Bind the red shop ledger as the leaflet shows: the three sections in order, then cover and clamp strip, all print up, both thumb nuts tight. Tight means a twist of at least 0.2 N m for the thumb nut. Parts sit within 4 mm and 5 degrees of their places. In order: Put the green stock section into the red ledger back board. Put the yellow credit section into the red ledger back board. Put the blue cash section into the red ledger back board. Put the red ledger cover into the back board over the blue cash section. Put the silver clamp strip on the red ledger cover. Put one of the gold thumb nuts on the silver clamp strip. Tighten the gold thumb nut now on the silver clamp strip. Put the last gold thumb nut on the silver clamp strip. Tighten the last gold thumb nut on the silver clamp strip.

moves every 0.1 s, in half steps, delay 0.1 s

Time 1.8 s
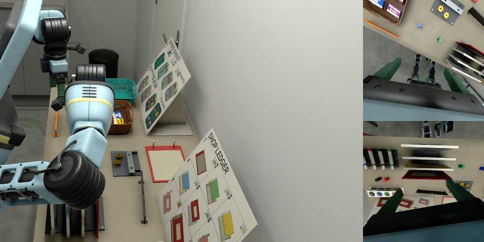C530 R454680506500600499457501590110e459648433 L417675574501600500543500410110e379640637

hold
R500496500e507506504 L500496500
R498486499e517516512 L498486499e510502501
R498472499e522514517 L498472499e516500501
R500460500e519502519 L500460500501500498500e515488498
R500448500501500498500e517492520 L501448498e510472495
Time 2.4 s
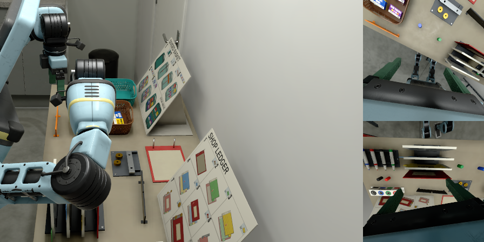C530 R454673506500600500457501590110e463650436 L417668574501600500543500410110e381639637

R498444499e511482520 L498444499e506466494
R498448499e503472511 L498448499e502464494
R498454499e496462505 L498454499e500462494
R498454499e492456500 L498454499501500498500e497462495
R500450500501500498500e488452498 L500450500e494458492
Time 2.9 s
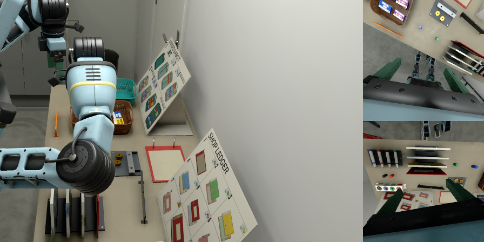C530 R454657506502600500457501590110e463641439 L417652573503600501543500410110e381629636

R500460500e490460497 L500460500e494464494
R498464499e490462497 L498464499e494466494
R500458500e487456496 L499458497e492462491
R500460500e484458497 L500460500e490464491
R500460500e482458497 L500460500e487464490
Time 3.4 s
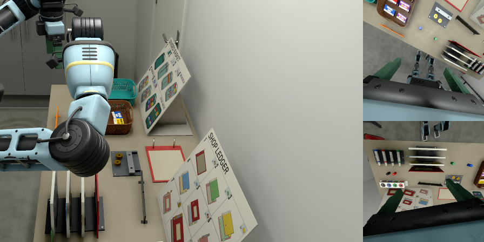C530 R454647506502600500457501590110e460629438 L416642573502600501543500410110e379619634

R500464500e480458496 L502464501e485466489
R503476503499500502500e480466496 L504474501499500502500e487476490
R505492504e484478497 L505490504e492494491
R506502502499500502500 L507502504499500502500e499506496
Le504510499
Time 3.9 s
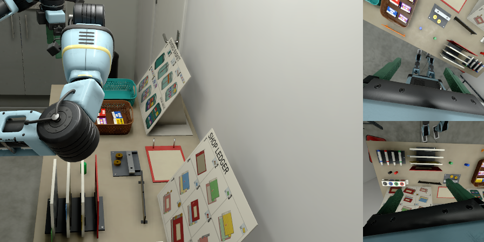C530 R454643506500600499457501590110e455621437 L417638574500600500543500410110e376614631

hold
hold
R498494499 L497494497
B501500499
B506501490
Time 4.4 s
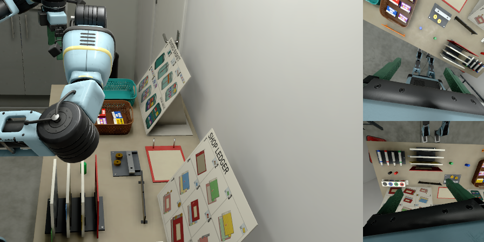C530 R454642506500600500457501590110e456622437 L418637574501600500543500410110e377615631

B515504474
B524506457
B532507445
B538507437
B540508433
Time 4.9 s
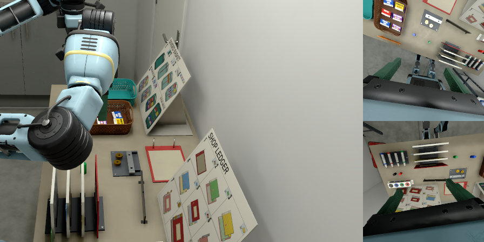C530 R463642497500600499472501596110e453622429 L438637570501600500528500404110e408615633

B538508434
B534507441
B528505451
B520504466
B510502482
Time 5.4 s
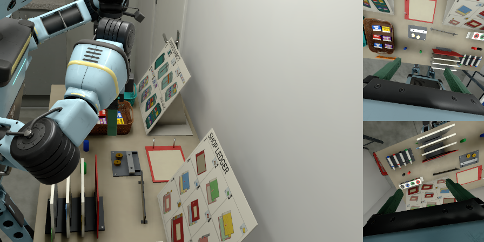C530 R472642483500600500493500600110e448622419 L462637560501600500508500400110e445615627

hold
hold
hold
hold
hold
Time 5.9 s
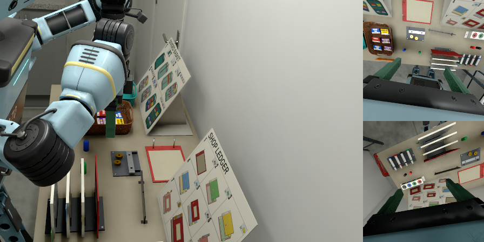C530 R471642482500600500493500600110e447622418 L462637559501600500507500400110e446615627

hold
hold
R499502502503502503460 L495504494500504500460
R511510512526514517460e491516482 L480534471500524500460e498486493
R524518522551526531460e486538471 L463564444500544500460e494468486
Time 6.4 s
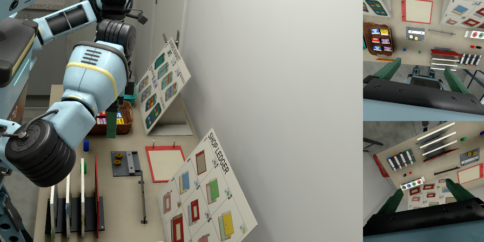C530 R473643484495600507498492600096e447623417 L461640556501600500499500400096e446614626

R530520524561532538460e487554469 L454576431500552500460e503478470
R530518524561534538462e486558471 L453578429500554500465e521508454
R532516525557534539500e486558472 L454578431499556502500e532530443
R536516526553534538500e484556476 L454578431499556502500e534538437
R537516524549534536500 L454578431500556500500e532540432
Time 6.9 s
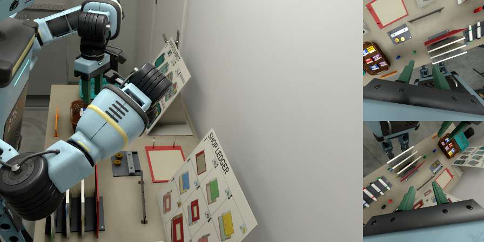C530 R481649491473574562539449577044e443639410 L449662537500600500450500414047e452616613

R536512520548534536500 L454576431498554499500e525538428
R538514518545536537500 L452578431499554502500
R538512518543534536500 L454576431500554500500
R541514517542534538500 L454576431498554499500
R541516515539534537500 L456574434497552501500e508560421
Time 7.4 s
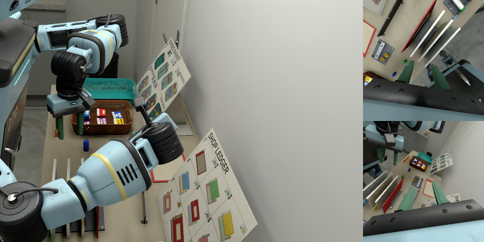C530 R492652496480531593577446535044e439652406 L436683518500600500413501450047e458628592

R541516515537532537500 L462566442500546500500
R541516515536530539500 L469554453500540500500
R542516513536530540500 L479536468498528499500
R543518511534530540500 L487522481498516499500
R543518511530528539500 L494510492
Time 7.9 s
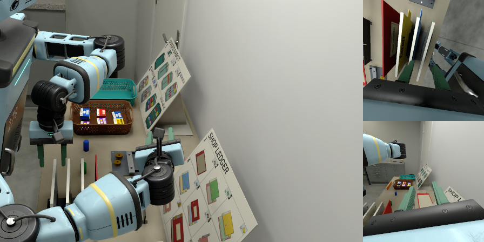C530 R503656500504495600597475495044e435665406 L429696506501600500402501480047e457637578

R539516508527524536500
R530512505521518527500
R518508503513512519500e496510501
R508504502
R502502501501502503500
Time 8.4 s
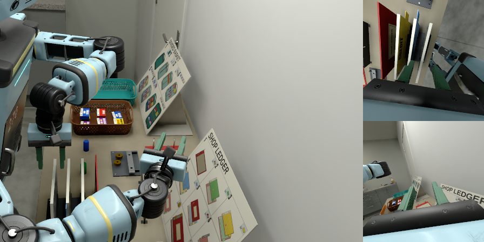C530 R510659501521482596598499479044e434670407 L429696506501600500402500481047e457637577

hold
hold
L503534503500500500484
L505568506
L503572505
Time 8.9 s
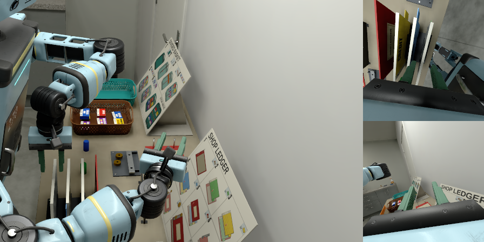C530 R510659501521482596598500478044e434670407 L429706507500600500402500481031e458641578

L502556501
L500540500
L500526500
L500512500
hold
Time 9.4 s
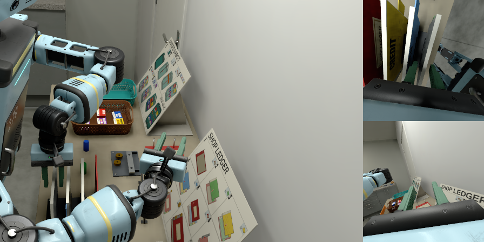C530 R510659501521482596598500478044e434670407 L429714507501600500402501481031e458647578

L500500500
L500500500500500500469
hold
hold
hold
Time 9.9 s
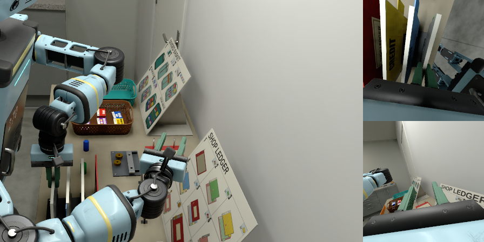C530 R510659501521482596598500478044e434670407 L429714507501600500402501481008e457647578

hold
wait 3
L500472500
L500440500
L500412500
L500392500e498438506
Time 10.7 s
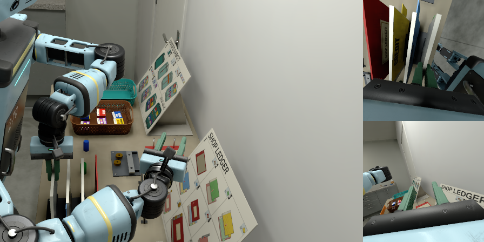C530 R510659501521482596598500478044e434670407 L429699507500600500402500481008e458641578

L500380500e494432505
L504380501e494436506
L517386512497502501500e497446524
L536396526494504500500e500458548
L564422551487508500500e504484587
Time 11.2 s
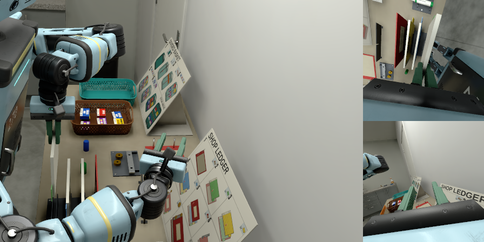C530 R510659501521482596598500478044e434670407 L435668511500600496401500483008e457625584

R499498502 L589456572481512500500e507514619
L603478580479514502500e502534628
L605484575479514500500
L604486564479514500500
L604490556479514500500
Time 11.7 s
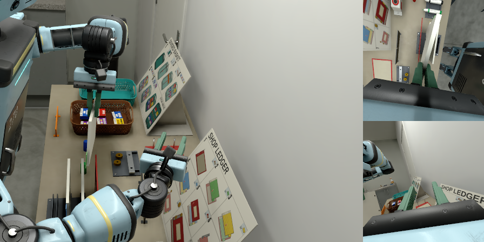C530 R510659502521482596598500478044e434670407 L459663530498598478400497495008e456633615

L609494547479514500500
L612496537479514500500
L613498527479514500500e496522513
L616500519477512499500e501516496
L614502510478512497500e510514476
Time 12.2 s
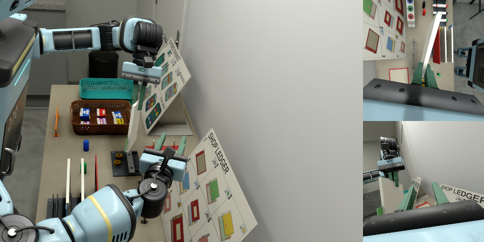C530 R510659501521482596598500478044e434670407 L493662541493590458401497510008e454641622

L614506504480514498500e516510457
L602506501482512498500e517502445
L590502501484510499500e513492439
L572500504486508498500
L551500505490506499500
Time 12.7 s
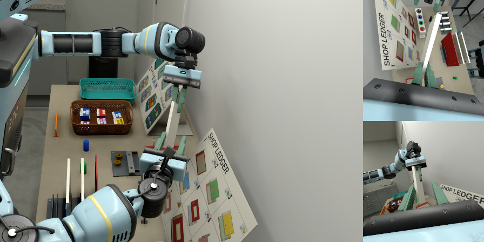C530 R510659501521482596598500478044e434670407 L517664543488583445402500520008e458641608

L530498505
L510496501498502499500
hold
hold
hold
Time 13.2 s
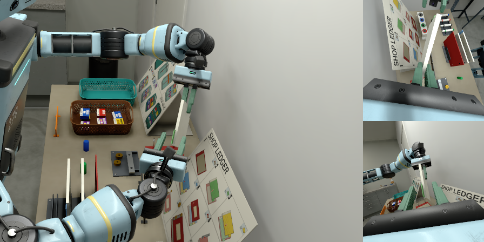C530 R510659502521482596598500478044e434670407 L519664543488582444402500522008e458640604

hold
R506482535
R511464573 L500498500
R514460588
R514466582
R514476569
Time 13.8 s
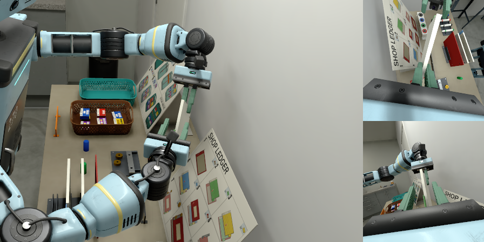C530 R512652516521482596598500479044e443669415 L520664544487582444402500522008e458639604

R514484557
R510492543
R506492529
R500496519
R498498512503500499460
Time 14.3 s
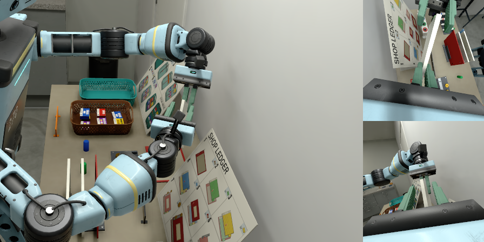C530 R515649527522484596598500478044e448667421 L520664545488583446402500521008e458639604

R499498510503500499460
R500498508503500499460
hold
R498500508
hold
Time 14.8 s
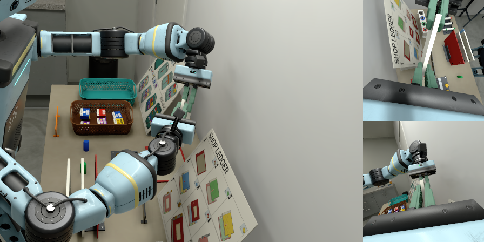C530 R515649528522485596597500478008e448666421 L520664545488583446402500522008e458639604

hold
hold
L497498489496500501523
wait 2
R500498500 L500502500
L501486511
